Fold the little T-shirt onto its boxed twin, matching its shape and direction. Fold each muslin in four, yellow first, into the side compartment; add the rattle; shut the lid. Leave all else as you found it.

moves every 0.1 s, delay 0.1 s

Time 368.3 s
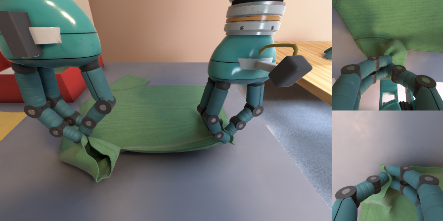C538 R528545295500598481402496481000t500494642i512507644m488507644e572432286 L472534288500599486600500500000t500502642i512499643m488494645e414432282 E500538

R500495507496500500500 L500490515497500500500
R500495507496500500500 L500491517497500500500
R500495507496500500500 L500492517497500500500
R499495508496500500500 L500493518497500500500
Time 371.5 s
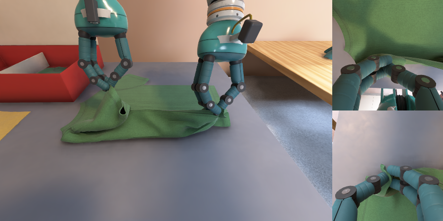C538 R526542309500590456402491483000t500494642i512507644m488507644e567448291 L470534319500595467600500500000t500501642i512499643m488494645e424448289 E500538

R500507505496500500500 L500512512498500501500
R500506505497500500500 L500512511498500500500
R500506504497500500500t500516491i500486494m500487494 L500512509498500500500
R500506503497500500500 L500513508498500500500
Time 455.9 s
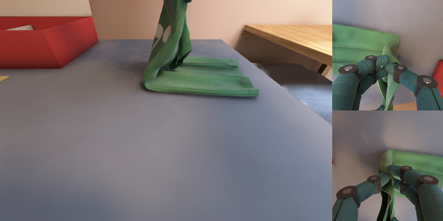C538 R508500343477596513597523502000t500495642i512508645m488508645e584436295 L508502312475596513403476496000t500505643i512495644m488494645e459412285 E500538

R521510500501499503500 L519509499500500503500e527508496
R521511500501500503500 L519510500501500503500e527509496
R520512500501500503500 L519512499502500503500e527511496
R520513500501500503500 L519514499502499503500e527512495
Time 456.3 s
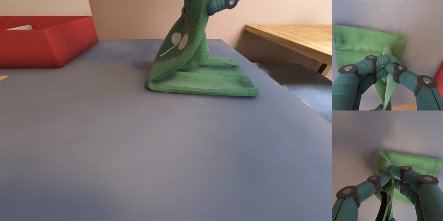C538 R516504343473595514596527503000t500495642i512508645m488508645e594439292 L515506312471595514404472496000t500505643i512495644m488494645e471416283 E500538

R520516499501499503500 L518516499502499503500e527515495
R519516500502499504500 L517515500502500503500e524515495
R518517500502499504500 L516516500501500503500e523517496
R516515500501500503500 L515515500501500502500
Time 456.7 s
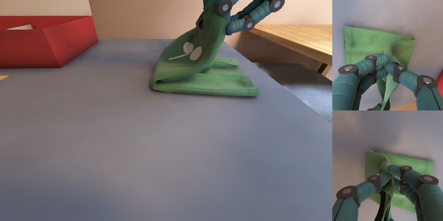C538 R525511343467593517594533506000t500495642i512508645m488508645e602443288 L523513312466593516406467494000t500505643i512495644m488494645e482423281 E500538

R515516499500500503500i500485493 L513516499501499502500
R513515500501500503500 L511515499501499503500
R512515500501499503500 L511514499501500503500
R510514499501499503500 L509513500501500502500
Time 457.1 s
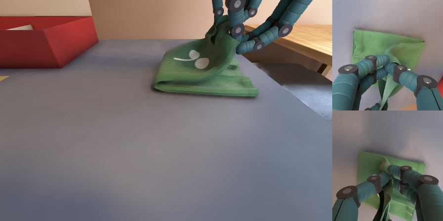C538 R530517342464591517593536506000t500495643i512508645m488508645e608447285 L528519312463591516407463493000t500505643i512495644m488494645e490431280 E500538

R509514500 L508513500501500502500
R507512500501500502500 L507512499501500502500
R506510500 L506510499
R503505500500500501500 L503505500500500501500
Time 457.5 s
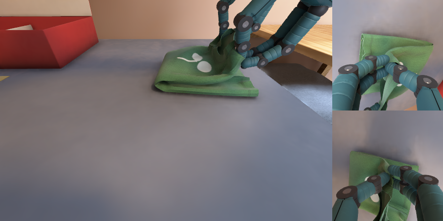C538 R534523342460590518592539507000t500495643i512508645m488508645e610450284 L531524312460590517408461492000t500505643i512495644m488494645e494437279 E500538

R501502500
hold
hold
hold
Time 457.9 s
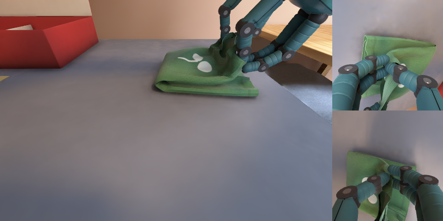C538 R534524342460590518592540507000t500495643i512508645m488508645e611451284 L532525312459590517409460493000t500505643i512495644m488494645e494437279 E500538

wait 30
Lt500484491
hold
hold
R502502499 L501502500m500514493
R503504499499501501500 L501503499499501500500
R505506498498503501500 L501504499498503501500
R505506498497503501500 L501505499497503501500
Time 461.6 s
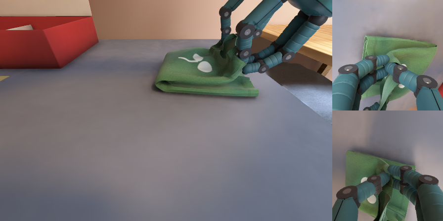C538 R535525342459590517591540506000t500495643i512508645m488508645e611451283 L532526312459590517409460494000t500504643i512495644m488494645e495438279 E500538

R506508498497503500500 L501506498497503501500
R506508498497503500500 L501506498497504500500
R506508497497504501500 L502505498498504500500
R505507498497503501500 L502505499498503500500
